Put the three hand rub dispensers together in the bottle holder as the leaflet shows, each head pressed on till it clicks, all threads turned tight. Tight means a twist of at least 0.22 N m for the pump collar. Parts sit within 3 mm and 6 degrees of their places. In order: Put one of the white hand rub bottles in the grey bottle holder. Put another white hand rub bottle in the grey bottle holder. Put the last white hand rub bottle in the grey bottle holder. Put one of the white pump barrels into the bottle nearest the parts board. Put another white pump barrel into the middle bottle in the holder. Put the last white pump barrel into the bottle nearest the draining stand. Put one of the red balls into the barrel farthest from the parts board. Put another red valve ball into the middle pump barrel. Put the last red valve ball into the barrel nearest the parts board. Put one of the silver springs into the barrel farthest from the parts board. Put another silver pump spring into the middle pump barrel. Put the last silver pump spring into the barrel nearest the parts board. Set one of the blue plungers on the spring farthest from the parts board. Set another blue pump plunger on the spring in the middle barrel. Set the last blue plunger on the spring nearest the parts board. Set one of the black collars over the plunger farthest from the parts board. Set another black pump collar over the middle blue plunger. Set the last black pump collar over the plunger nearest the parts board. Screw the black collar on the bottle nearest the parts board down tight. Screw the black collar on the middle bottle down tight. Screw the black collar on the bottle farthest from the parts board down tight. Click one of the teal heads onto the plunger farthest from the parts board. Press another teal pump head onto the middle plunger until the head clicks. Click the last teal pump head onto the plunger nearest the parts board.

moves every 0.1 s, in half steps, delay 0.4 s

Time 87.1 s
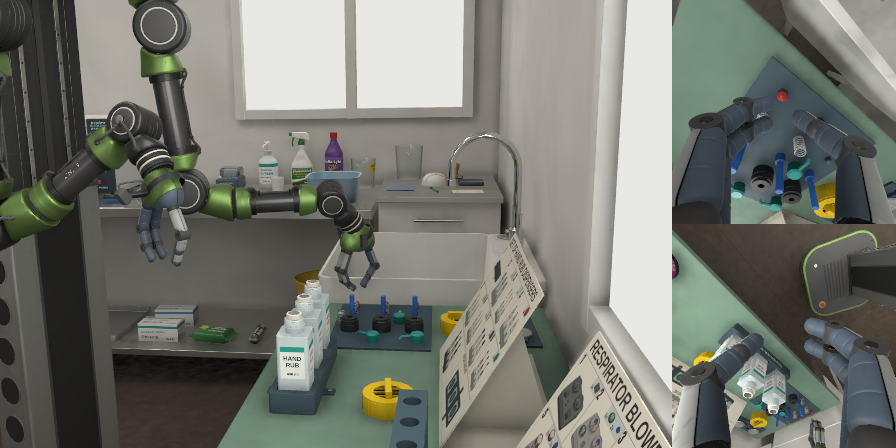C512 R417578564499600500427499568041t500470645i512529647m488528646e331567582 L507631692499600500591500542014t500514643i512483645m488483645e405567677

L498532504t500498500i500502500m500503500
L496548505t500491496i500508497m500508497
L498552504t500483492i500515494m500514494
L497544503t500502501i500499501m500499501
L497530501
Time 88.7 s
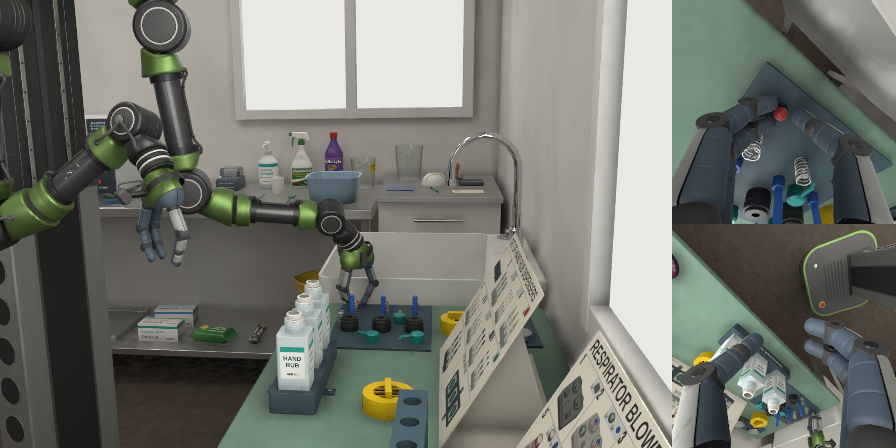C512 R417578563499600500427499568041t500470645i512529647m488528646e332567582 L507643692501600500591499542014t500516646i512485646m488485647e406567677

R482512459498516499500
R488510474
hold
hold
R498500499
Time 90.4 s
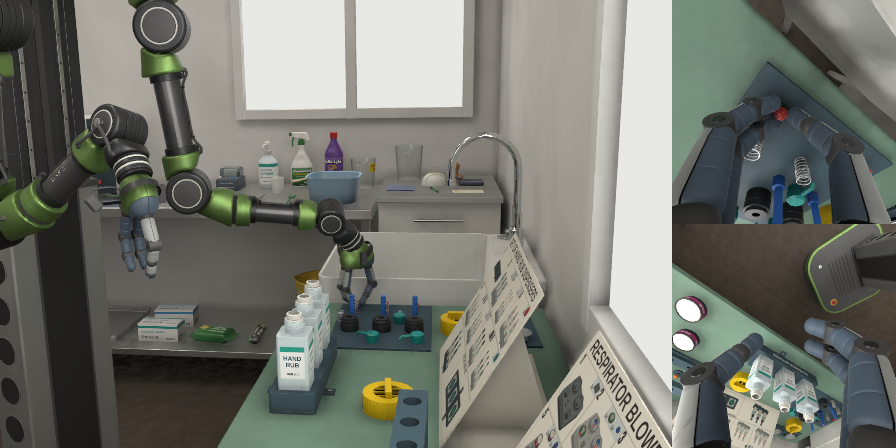C512 R412578547500600500443500582041t500470645i512529647m488528646e331567584 L507642692501600500591499542005t500512646i512488647m488491648e406567677

L495444491
L492420474
L487402448
L480396418500498500500
L474400393
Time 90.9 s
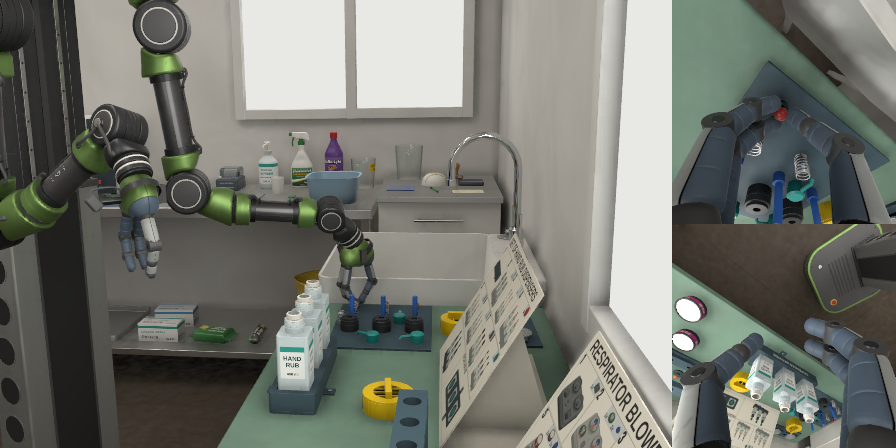C512 R412578547500600500443500582041t500470645i512529647m488528646e331567584 L506640692501600500591499542004t500511645i512488647m488491647e406567677

L470410378
L466420368
L466428363
L466436359
L467440357
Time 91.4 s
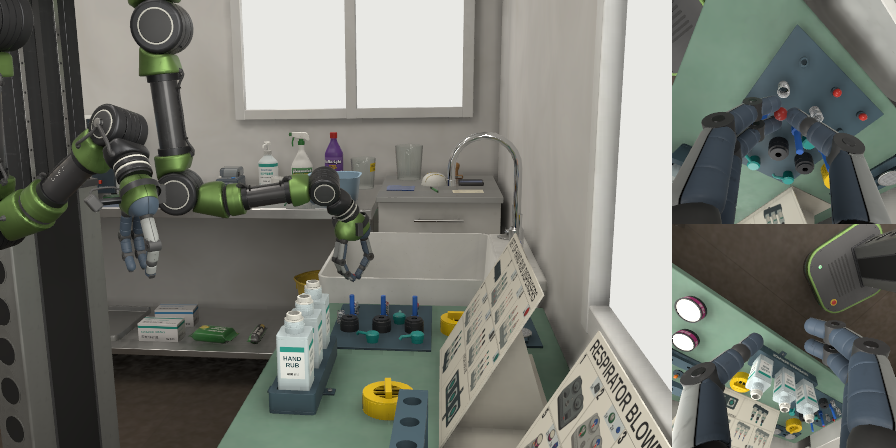C512 R412578547500600500443500582041t500470645i512529647m488528646e331567584 L504621680501600500590499543004t500511645i512489647m488491647e401568676

L466446354499498502500
L466448354
L465454352
L465458352
L463460351
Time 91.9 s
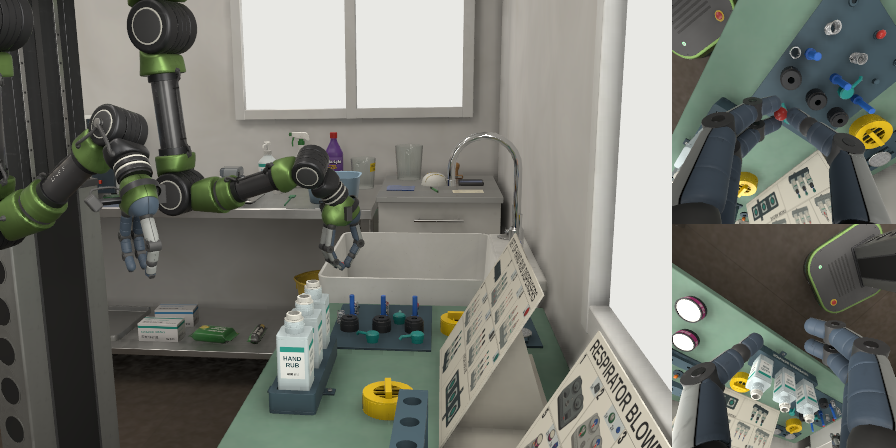C512 R412578547500600500443500582041t500470645i512529647m488528646e331567584 L496605647501600501590499543004t500511645i512489647m488491647e402568674

L463464351
L464466349497498501500
L464472349
L464476349
L464482349
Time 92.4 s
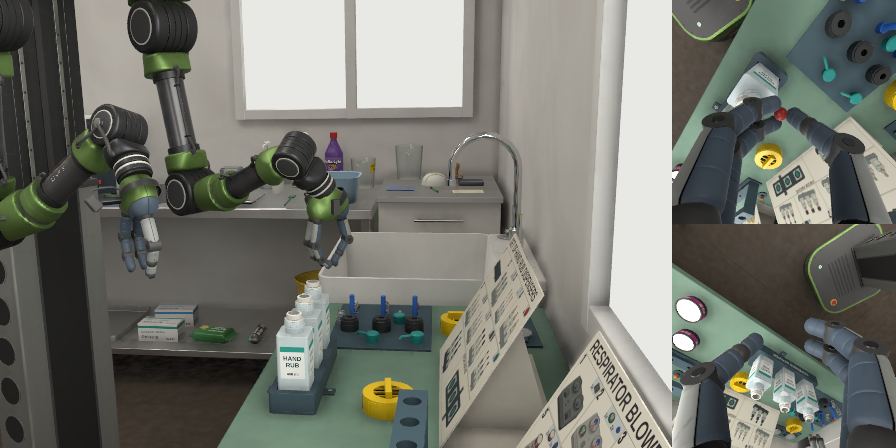C512 R412578547500600500443500582041t500470645i512529647m488528646e331567584 L489595615501600501590499544004t500511645i512489647m488491647e411566664

L462488353
L465498356
L467510375
L474524402
L483528437
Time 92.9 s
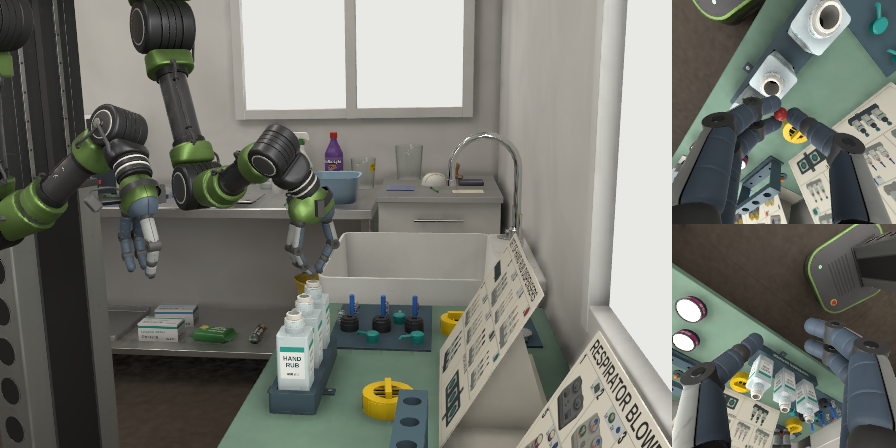C512 R412578547500600500443500582041t500470645i512529647m488528646e331567584 L481590581501600500589499545004t500511645i512489647m488491647e419560645

L491526467
L496518489
hold
Lt500497499i500505498
hold
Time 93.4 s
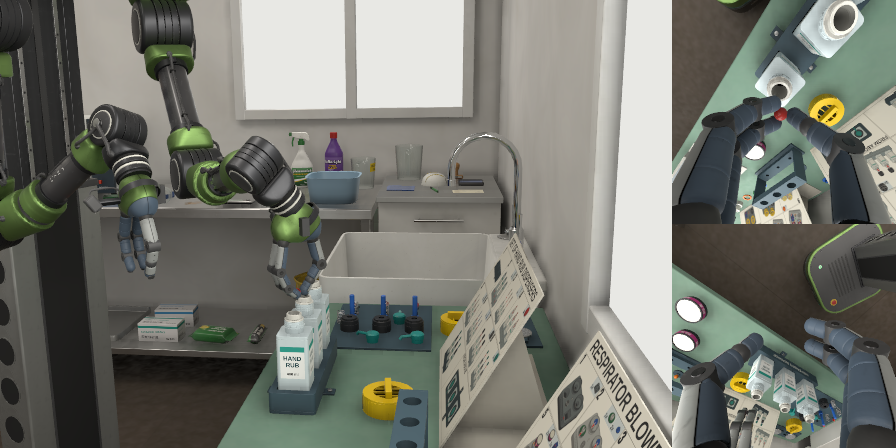C512 R411578547500600500443500582041t500470645i512529647m488528646e331567584 L476593559500600500589499545004t500511645i512489647m488491647e421550628

hold
hold
hold
L500500504
hold
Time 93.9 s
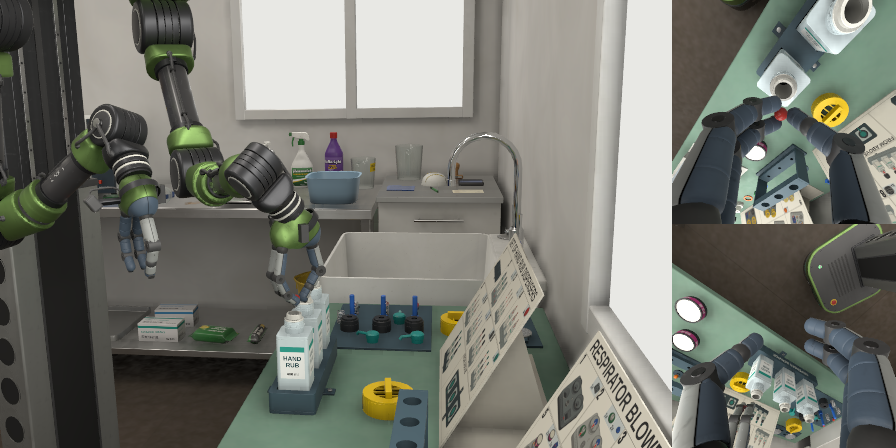C512 R411578547500600500443500582041t500470645i512529647m488528646e331567584 L475596557500600500589500545004t500511645i512489646m488491647e421550627

L500500504
L500498504
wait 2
L497502507
L494506513
L490510517
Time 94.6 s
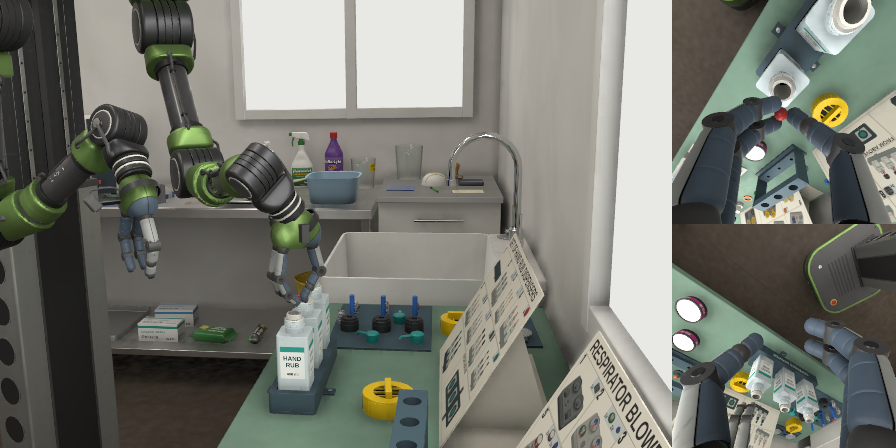C512 R411578547500600500443500582041t500470645i512529647m488528646e331567584 L476596558500600500589500545004t500511645i512489646m488491647e421550627

L490514517
L493516515
L496516509
L497512505
L498508504
hold
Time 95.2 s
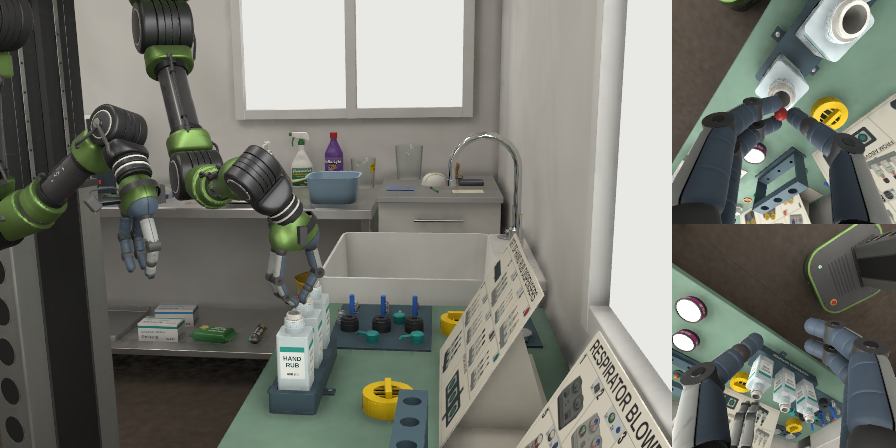C512 R411578547500600500443500582041t500470645i512529647m488528646e331567584 L475598560500600500589500545004t500511645i512489646m488491647e420552629

hold
hold
Lt500497499i500503499
Lt500499500i500501500m500501500
Lt500501500i500499500m500499500
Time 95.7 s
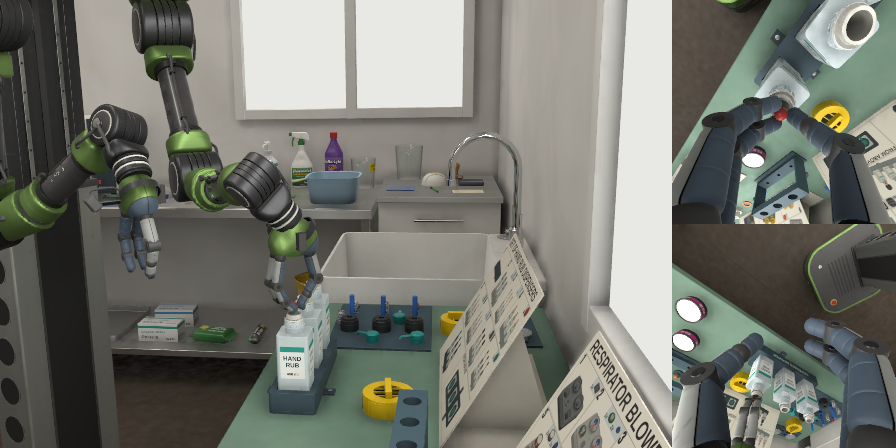C512 R411578547500600500443500582041t500470645i512529647m488528646e331567584 L474600561500600500589500545004t500511645i512489646m488491647e420552630

Lt500502500i500498500m500498500
Lt500504500i500496500m500496500
Lt500505500i500495500m500495500
Lt500507500i500492500m500491500
Li500496500
hold
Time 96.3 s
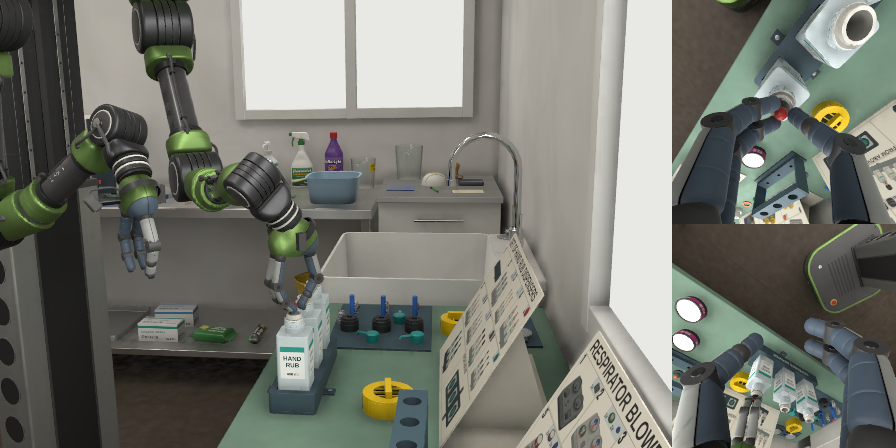C512 R411578547500600500443500582041t500470645i512529647m488528646e331567584 L474600561500600500589500545007t500513646i512487647m488490647e420552630

Lm500498500
L500496504
L503484517
L511470534
L524462564
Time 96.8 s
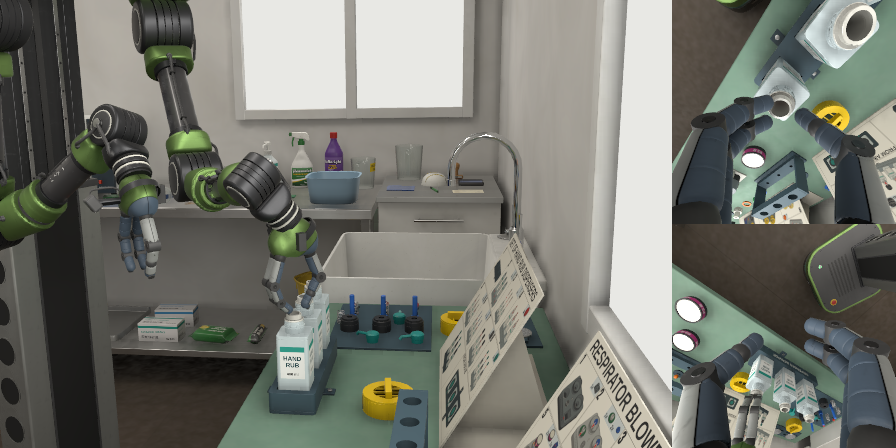C512 R411578547500600500443500582041t500470645i512529647m488528646e331567584 L474600561500600500589500545022t500520646i512481647m488481647e420552630

L537462592502502501500
L546472620
L554484637
L558498648500504500500
L559508650
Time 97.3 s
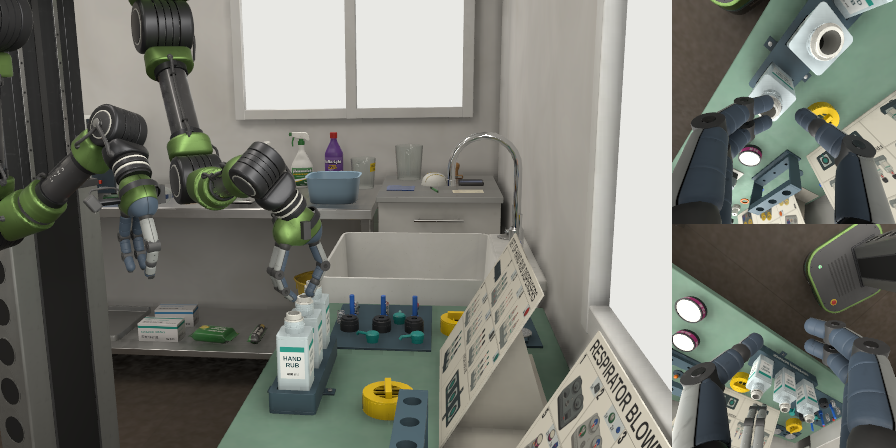C512 R411578547500600500443500582041t500470645i512529647m488528646e331567584 L477596567500600500589500545022t500520646i512481647m488481647e420554633

L557518649500504500500
L558524648501504498500
L557530645501504498500
L557534645501504498500
L555538644501504498500
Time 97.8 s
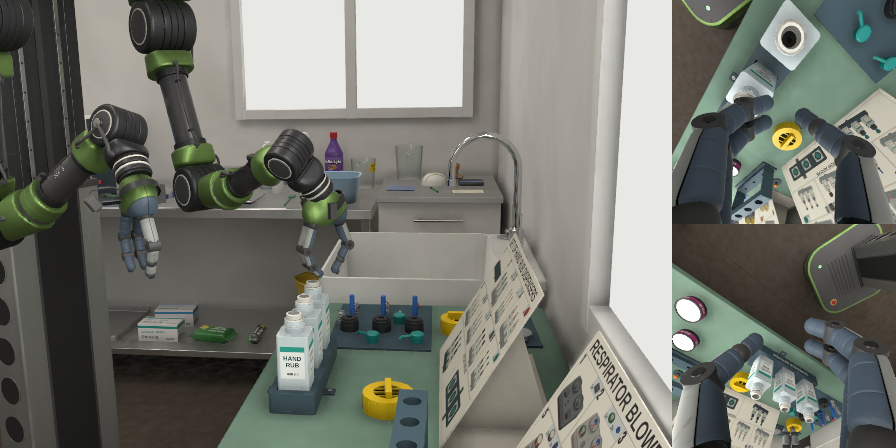C512 R412578547500600500443500582041t500470645i512529647m488528646e331567584 L489594597500600500591501543022t500520646i512481647m488481647e419561650

L555542644501504498500
L556546642503504499500
L554550641503504499500
L555554640501504498500
L553556639500504500500
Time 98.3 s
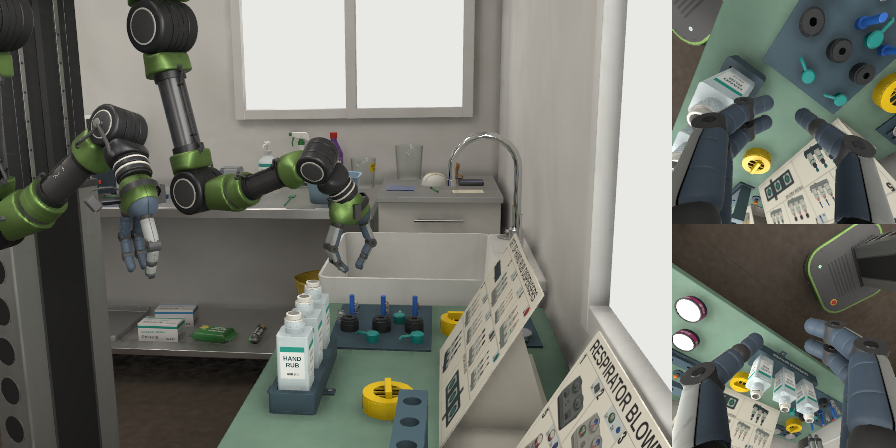C512 R412578547500600500443500582041t500470645i512529647m488528646e331567584 L501600626500600499592500540022t500520646i512481647m488481647e415565665

L554560637501504498500
L553562634501504498500
L550566626
L544566615501502498500
L535558591
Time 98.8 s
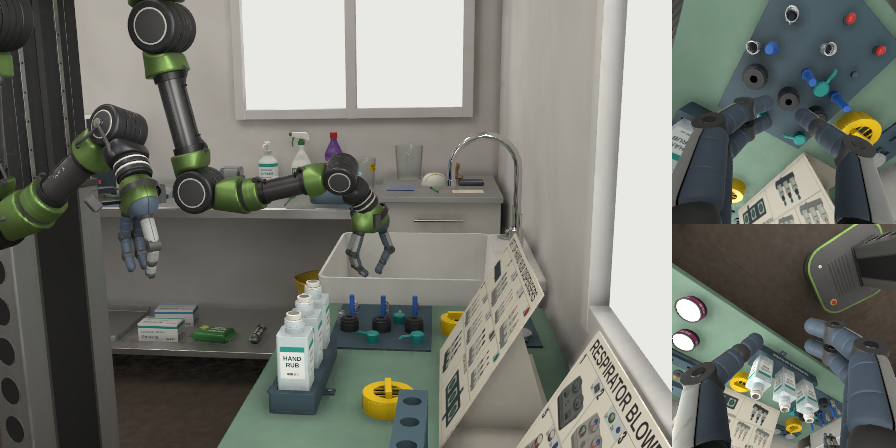C512 R412578547500600500443500582041t500470645i512529647m488528646e331567584 L514613659499600500593501537022t500520646i512481647m488481647e414566672

L526548569
L517532545
L509522528
hold
L500504504
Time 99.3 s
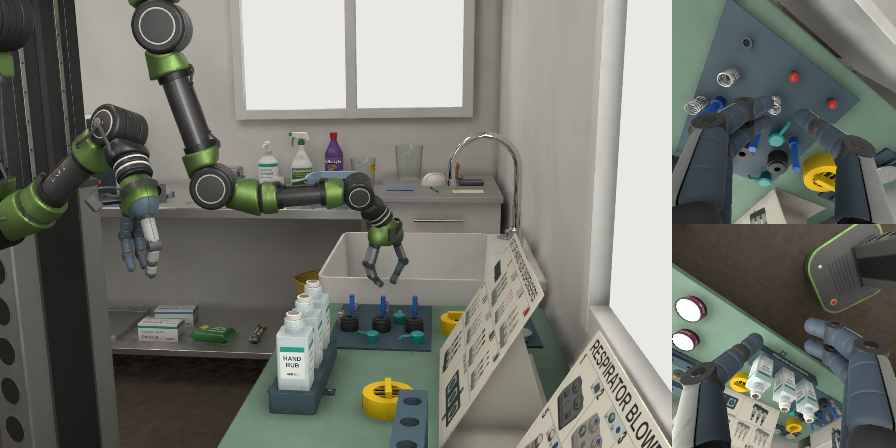C512 R412578547500600500443500582041t500470645i512529647m488528646e331567584 L524626683499600500594501535022t500520646i512481647m488481647e421565676

hold
hold
hold
hold
hold
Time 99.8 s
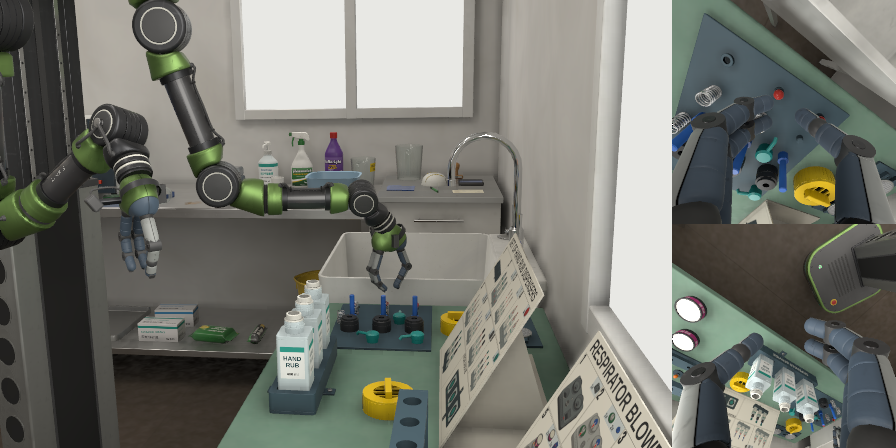C512 R412578547500600500443500582041t500470645i512529647m488528646e331567584 L526631689500600500594500535022t500520646i512481647m488481647e424564678

L497498497
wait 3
L493514501t500496500i500504500m500504500
L490532502500502500500t500496499i500502499m500503499
L489548504t500496500i500503500m500504500
L492554503t500497499i500502499m500503499
L495544502t500499500i500501500m500501500
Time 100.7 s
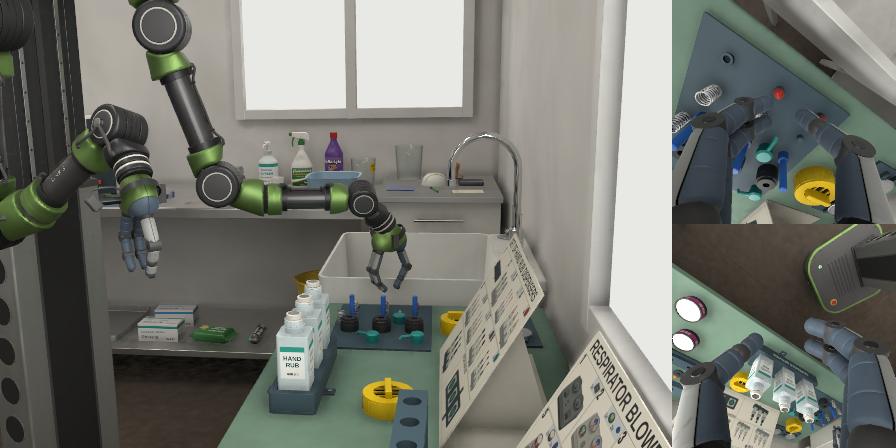C512 R412578547500600500443500582041t500470645i512529647m488528646e331567584 L526631689500600500594500535022t500520646i512481647m488481647e424564678

L497532501
hold
hold
L498500499
hold
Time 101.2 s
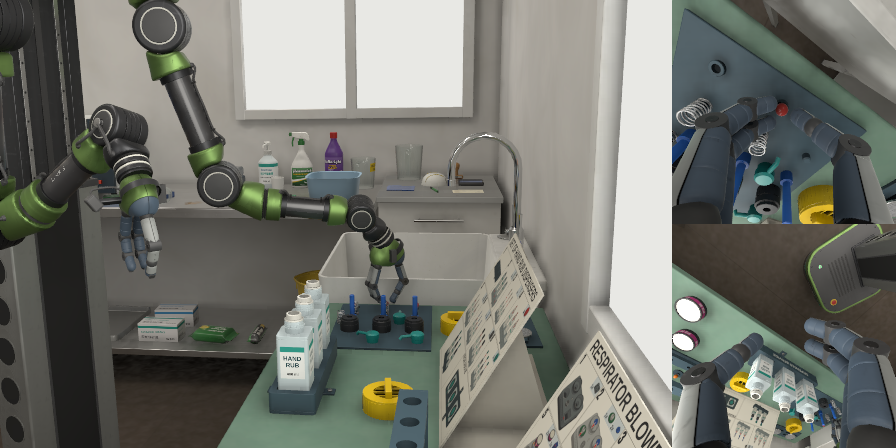C512 R412578547500600500443500582041t500470645i512529647m488528646e331567584 L525641689500600500594500534014t500516645i512485646m488485646e425564678

hold
Lt500496500i500503500m500504500
Li500504500m500505500
Lt500496500
Lt500496500i500504500m500505500
Lt500500501i500504500m500505500
Lt500501500i500499500m500505500
Lt500497499i500501499m500501499
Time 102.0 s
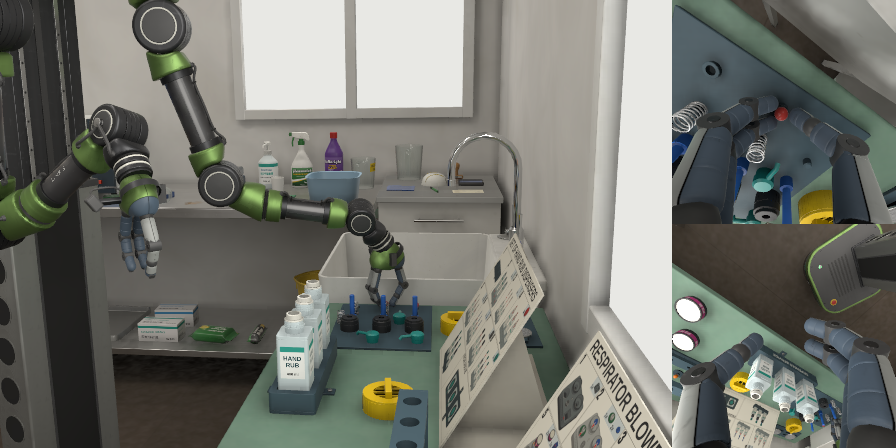C512 R412578547500600500443500582041t500470645i512529647m488528646e331567584 L525643689500600500594500534011t500514645i512486646m488486647e425563678

Lt500495498i500502499m500501499
L497496501i500503499m500502498
L498478499
L494458493t500497499
L488428477i500504499
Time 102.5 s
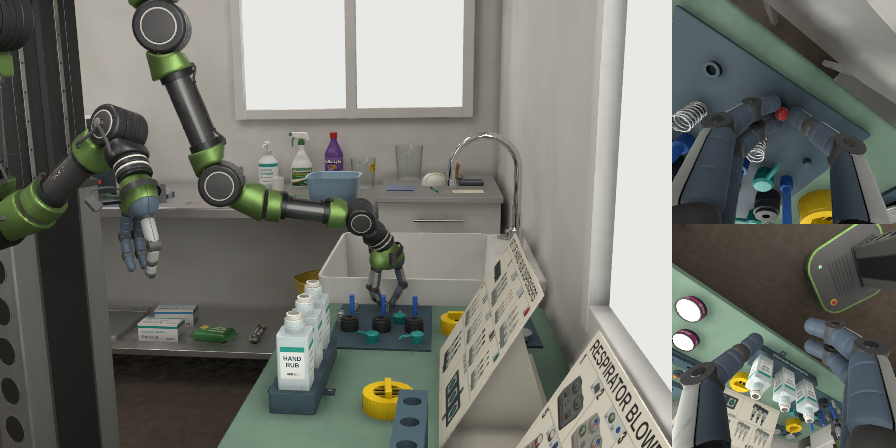C512 R412578547500600500443500582041t500470645i512529647m488528646e331567584 L525643689500600500594500534006t500513646i512488647m488492647e425563678

L479406460
L471388434
L460384414
L454390395499498502500
L448400384
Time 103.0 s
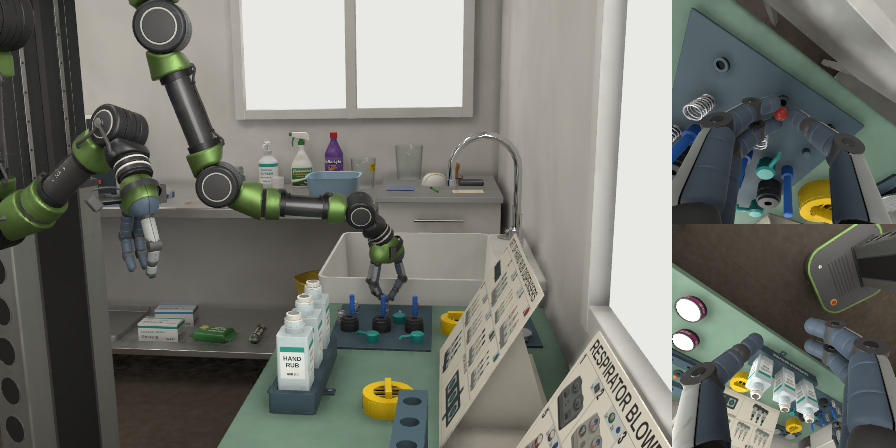C512 R412578547500600500443500582041t500470645i512529647m488528646e331567584 L525637688500600500594500534004t500511645i512488646m488492646e423564678

L446414374
L442426368
L440436362
L437446359
L436456356
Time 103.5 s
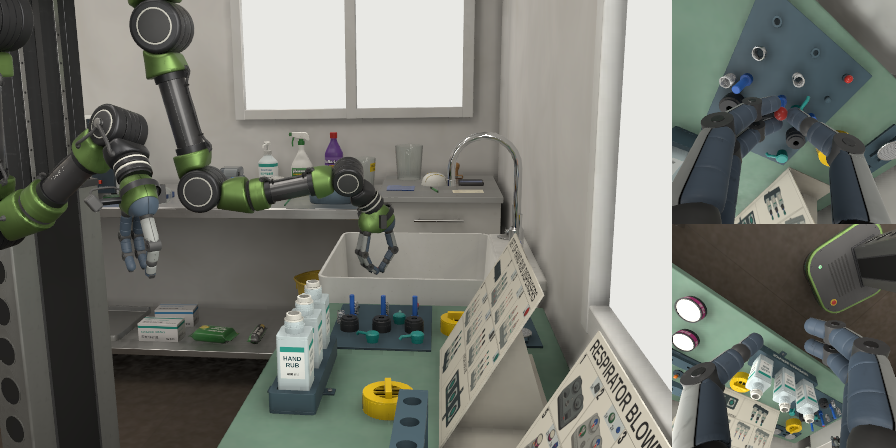C512 R412578547500600500443500582041t500470645i512529647m488528646e331567584 L517613670500600500594500535004t500511645i512488647m488492646e415566674

L435464354
L436470352500498500500m500501500
L436476352
L436484352
L436488352
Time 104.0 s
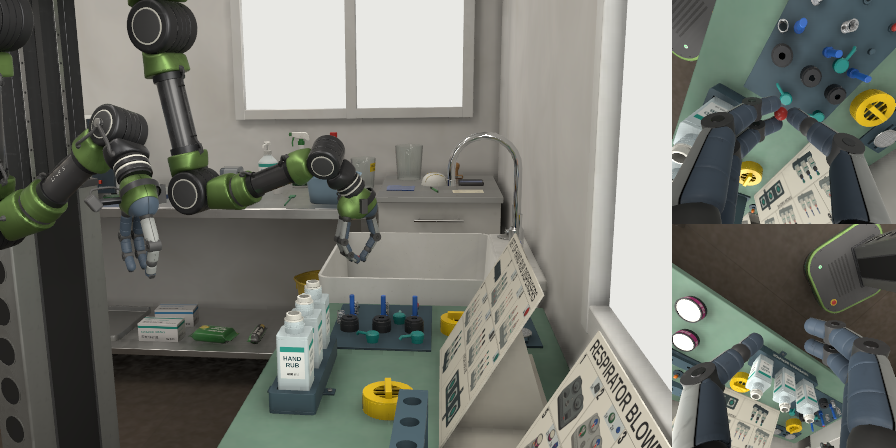C512 R412578547500600500443500582041t500470645i512529647m488528646e331567584 L504600640500600500594500535004t500511645i512488647m488492646e412566669

L436494356
L439498364
L447504385
L458504408
L471504438497500501500
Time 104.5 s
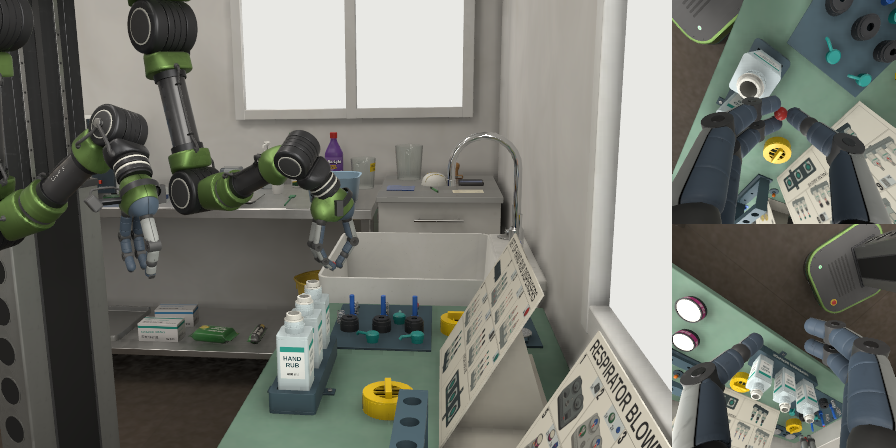C512 R412578547500600500443500582041t500470645i512529647m488528646e331567584 L491595607501600501593499536004t500511645i512488647m488492646e415564659

L482502463
L491502485
hold
hold
hold
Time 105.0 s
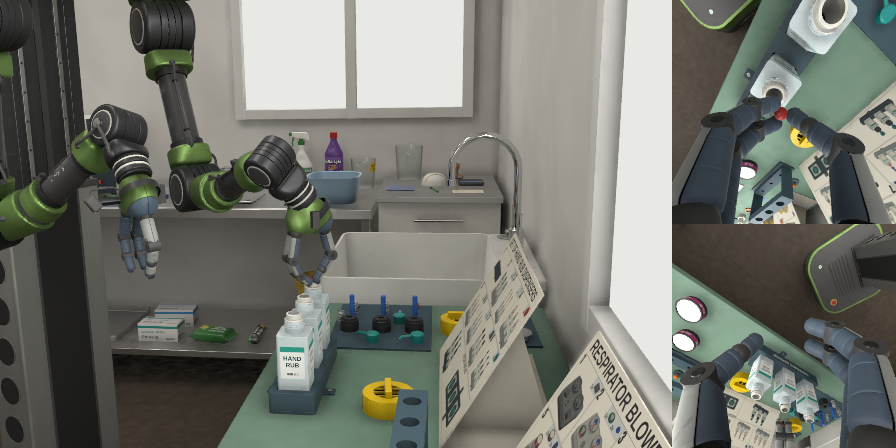C512 R411578547500600500443500582041t500470645i512529647m488528646e331567584 L481595584500600501593499536004t500511645i512488647m488492646e417561647

hold
hold
L498500504
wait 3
L498500510
L495502515
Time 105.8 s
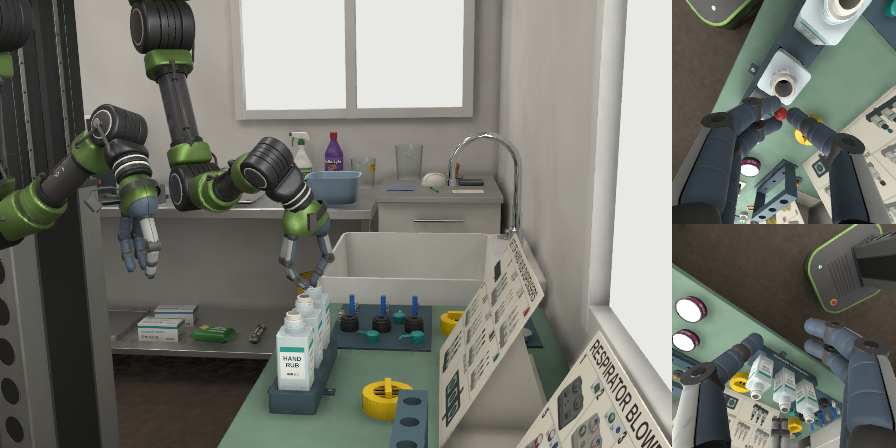C512 R411578547500600500443500582041t500470645i512529647m488528646e331567584 L479596581500600500593500536004t500511645i512488647m488492646e417560645

L494508522
L493514521
L494516517
L497516512
L497512507
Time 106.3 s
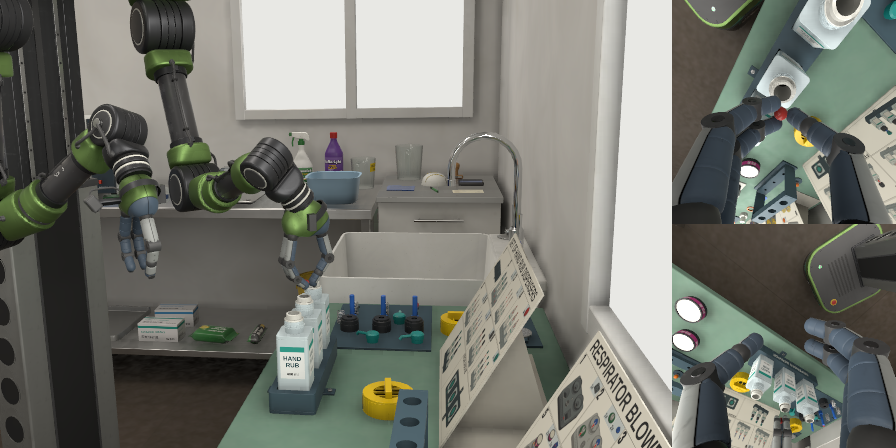C512 R412578547500600500443500582041t500470645i512529647m488528646e331567584 L479596583500600500593500536004t500511645i512488647m488492646e417561646

L498508504
hold
L499500502
hold
hold
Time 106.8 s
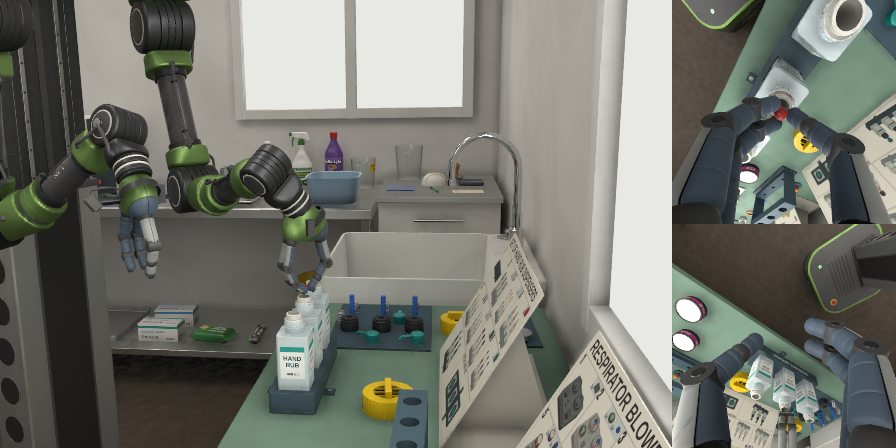C512 R411578547500600500443500582041t500470645i512529647m488528646e331567584 L478599585500600500593500536004t500511645i512488647m488492646e415562649

Lt500499500i500502499m500501500
Lt500499500i500501500m500501500
Lt500502500i500498500m500498500
Lt500503500i500497500m500497500
Lt500504500i500496500m500495500
Lt500507500i500492500m500490500
Li500495500m500492500
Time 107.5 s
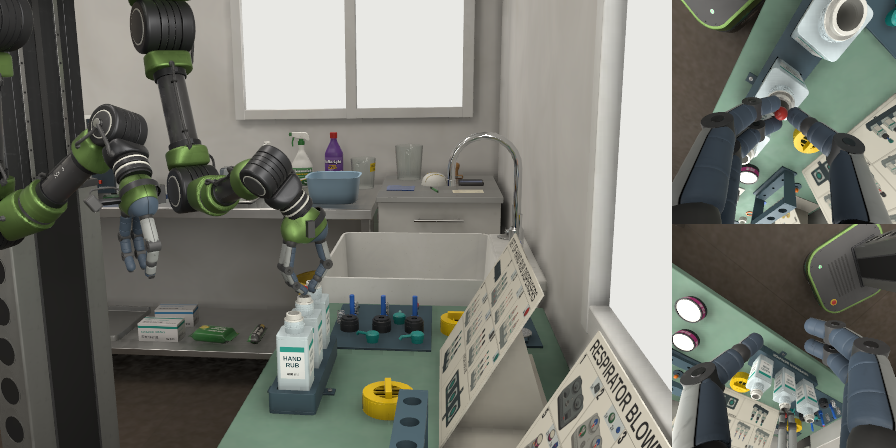C512 R412578547500600500443500582041t500470645i512529647m488528646e331567584 L478600585500600500593500536005t500512646i512488647m488492647e415562650

hold
hold
Lt500501500
L504494511
L514482526
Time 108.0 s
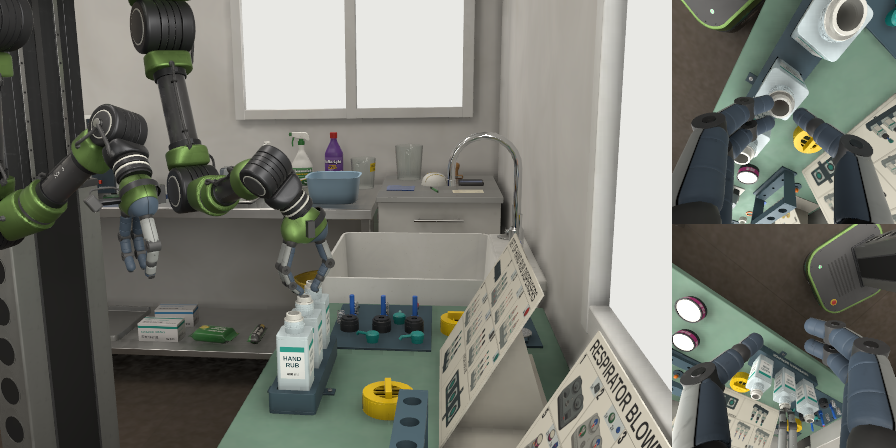C512 R412578547500600500443500582041t500470645i512529647m488528646e331567584 L478600585500600500593500536020t500519646i512481647m488483646e415562650

L531478552
L550480582
L569490609
L580500627
L587510637
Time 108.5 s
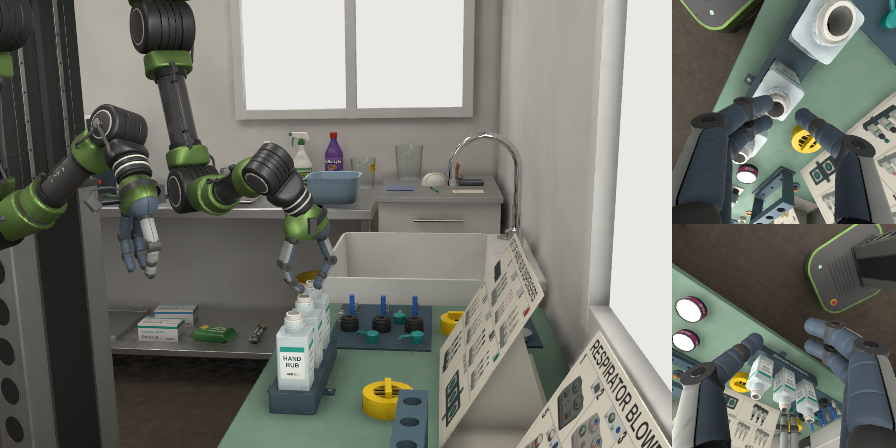C512 R411578547500600500443500582041t500470645i512529647m488528646e331567584 L479599587500600500593500536022t500520646i512481647m488481647e415562650

L589520642
L589526642
L588534639
L587538637
L587542637501502498500
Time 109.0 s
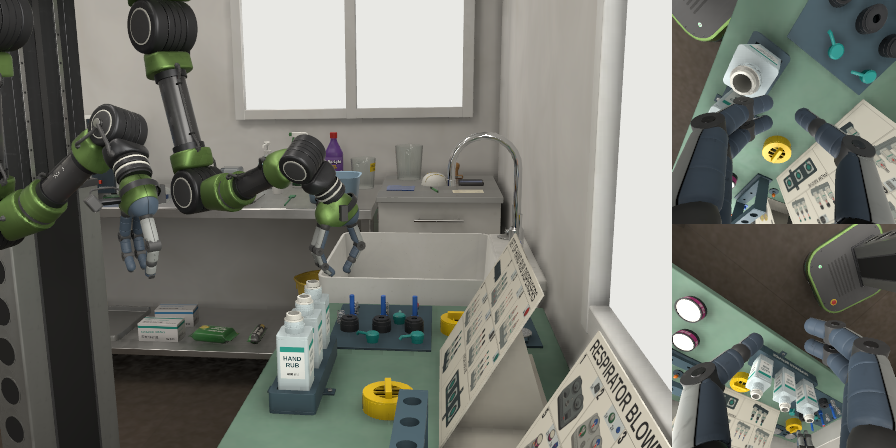C512 R412578547500600500443500582041t500470645i512529647m488528646e331567584 L494598609499600500593501536022t500520646i512481647m488481647e416564659

L587546637
L585550636
L584554633
L585558631
L582564628
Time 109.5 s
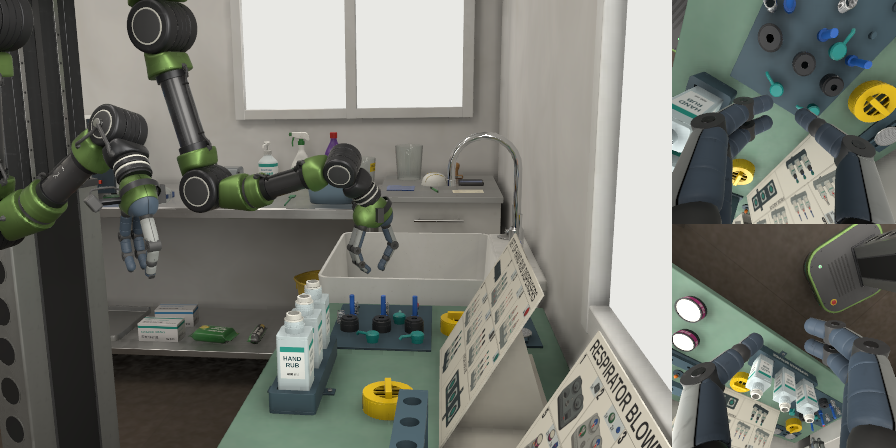C512 R412578547500600500443500582041t500470645i512529647m488528646e331567584 L515606642499600499594501535022t500520646i512481647m488481647e419565667

L577568621
L566566605
L553560581
L536546556
L522532534
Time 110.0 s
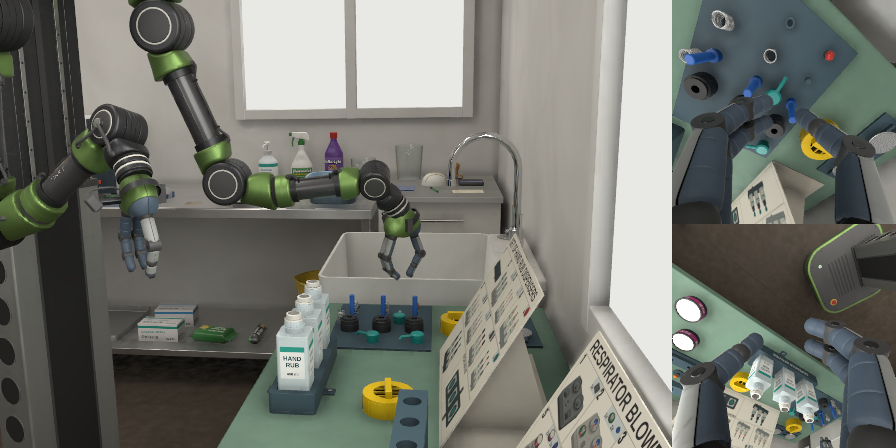C512 R412578547500600500443500582041t500470645i512529647m488528646e331567584 L534619671499600499594501535022t500520646i512481647m488481647e430562673

L510518518
hold
hold
hold
hold
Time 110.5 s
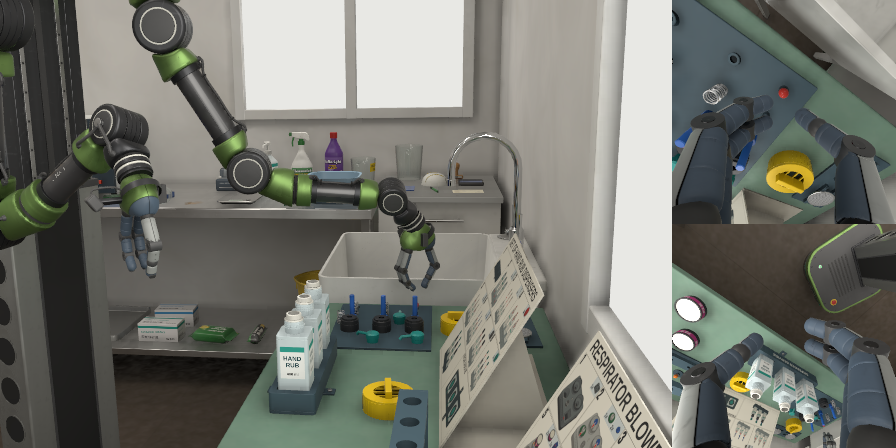C512 R412578548500600500443500582041t500470645i512529647m488528646e331567584 L544630686499600500594501535022t500520646i512481647m488481647e442556678

hold
hold
L497498497
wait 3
L495514502t500496500i500504500m500504500
L494532504500502500500t500496498i500503499m500502499
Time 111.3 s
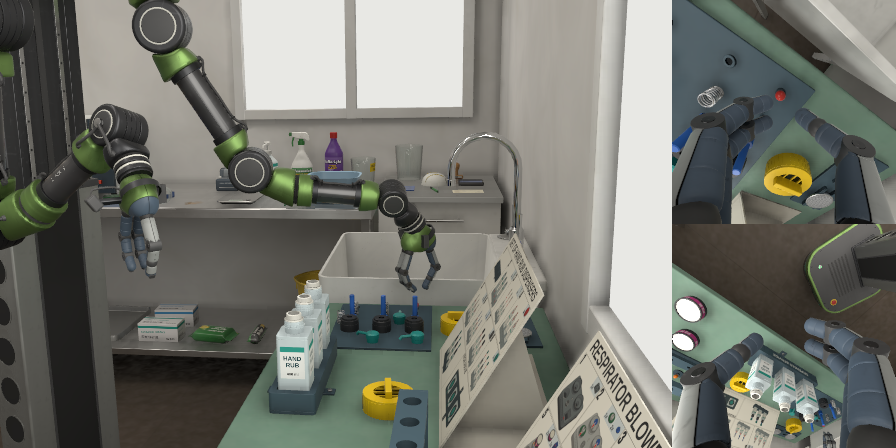C512 R412578547500600500443500582041t500470645i512529647m488528646e331567584 L544631687500600500594500535022t500520646i512481647m488481647e443556678

L494548504t500497500i500503500m500503500
L495552502t500497499i500502499
L497544501m500502500
L498530499t500499500i500501500m500501500
L498514499t500498500i500502500m500502500
Lt500500501i500499500m500501500
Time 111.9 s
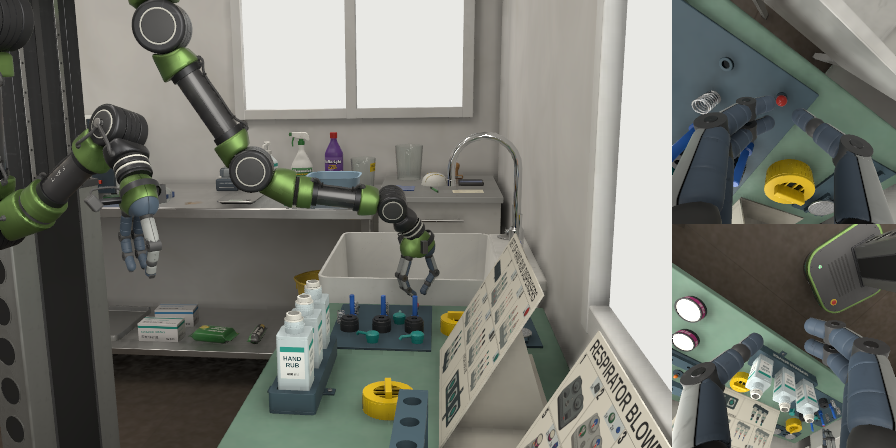C512 R412578547500600500443500582041t500470645i512529647m488528646e331567584 L544636687500600500594500534016t500517645i512483646m488484646e444555678

Lt500501500i500500501m500500501
Lm500499500
Lt500501500
Lt500496501i500504500m500505500
Li500506500
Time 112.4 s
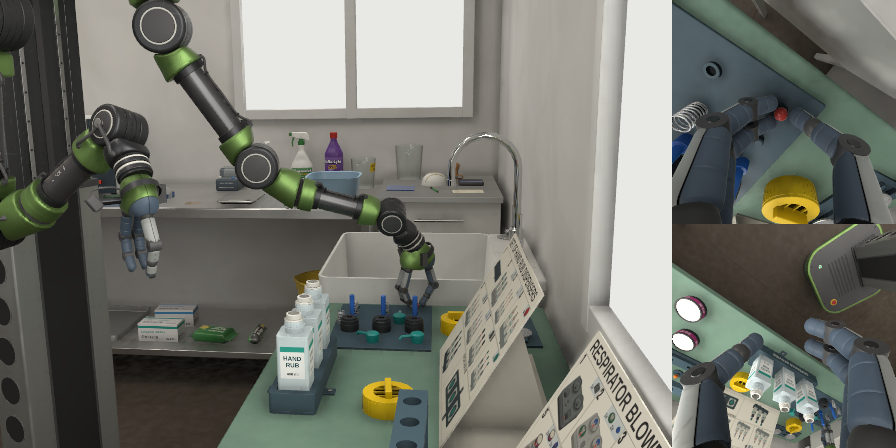C512 R412578547500600500443500582041t500470645i512529647m488528646e331567584 L544643687500600500594500534012t500515645i512485646m488485646e447553678

Lt500495500
Lt500494500i500506500m500506500
Lt500499499i500501499m500506499
Lt500496498i500503498m500503498
Li500504498m500502498
L498484499t500494498i500505499
L495468496t500495499
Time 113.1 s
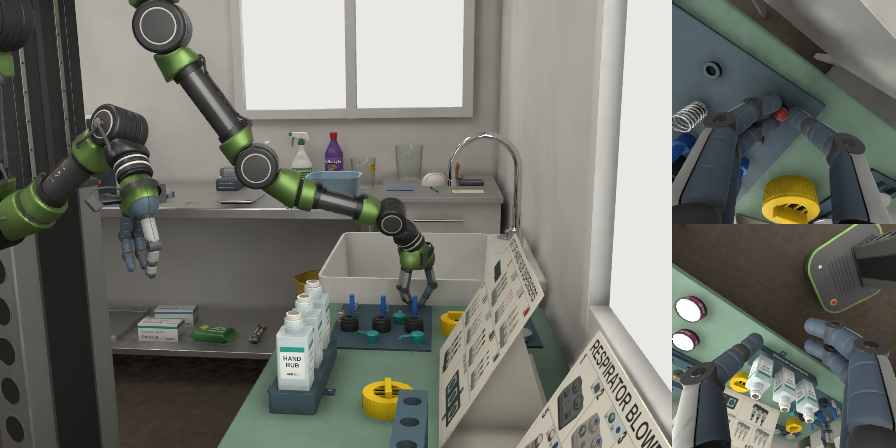C512 R412578547500600500443500582041t500470645i512529647m488528646e331567584 L544642687500600500594500534006t500512646i512489647m488489647e447553678

L482456481m500503500
L466452460
L447442434
L433432412
L421424398
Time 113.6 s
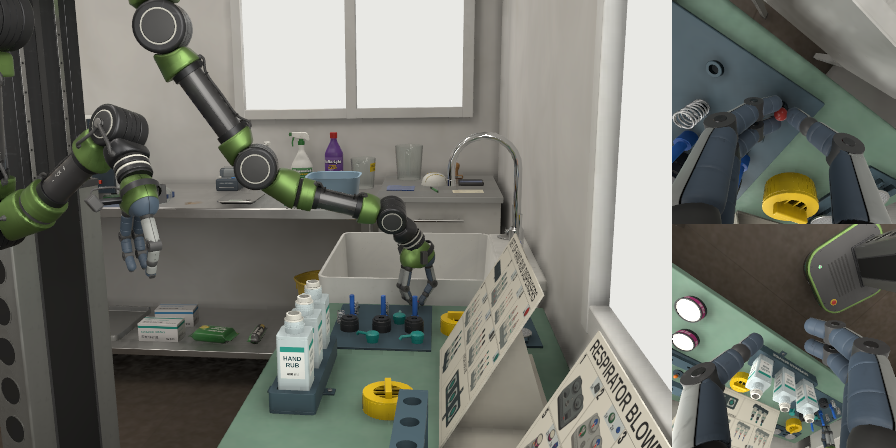C512 R412578547500600500443500582041t500470645i512529647m488528646e331567584 L544640687500600500594500534004t500511646i512489647m488490646e446554678

L415420393
L414420390499498502500
L415420388
L413424387
L411426387
